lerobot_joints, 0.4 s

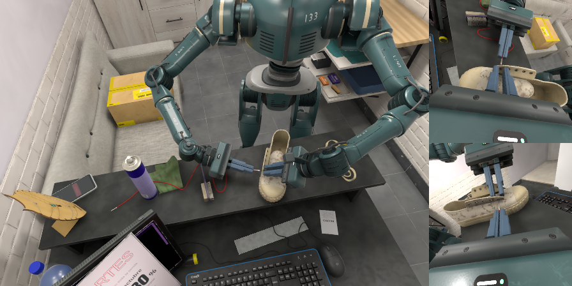R joints 52 47 -74 85 -31 47 -87, 488 -78 44, 7 97 -24, 98 -11 -15, 1. L joints 70 27 -78 76 -63 62 -56, 498 -17 66, -17 -75 -64, -98 10 15, 10. Torso joints 486. Base. Camera 951 -30 785, -59 -19 -79, -20 98 -9
{"right_j1.pos": 52.4, "right_j2.pos": 46.5, "right_j3.pos": -73.9, "right_j4.pos": 84.6, "right_j5.pos": -30.6, "right_j6.pos": 46.9, "right_j7.pos": -87.2, "right_grip.pos": 1, "left_j1.pos": 69.6, "left_j2.pos": 26.6, "left_j3.pos": -78.0, "left_j4.pos": 76.3, "left_j5.pos": -62.8, "left_j6.pos": 62.3, "left_j7.pos": -56.0, "left_grip.pos": 9, "t1.pos": 485.6, "forward.pos": 0.0, "left.pos": 0.0, "turn_left.pos": 0.0}

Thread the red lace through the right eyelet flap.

{"right_j1.pos": 52.9, "right_j2.pos": 45.6, "right_j3.pos": -74.2, "right_j4.pos": 84.9, "right_j5.pos": -31.2, "right_j6.pos": 45.9, "right_j7.pos": -86.2, "right_grip.pos": 0, "left_j1.pos": 69.6, "left_j2.pos": 26.6, "left_j3.pos": -78.1, "left_j4.pos": 76.3, "left_j5.pos": -62.8, "left_j6.pos": 62.3, "left_j7.pos": -56.0, "left_grip.pos": 9, "t1.pos": 485.6, "forward.pos": 0.0, "left.pos": 0.0, "turn_left.pos": 0.0}
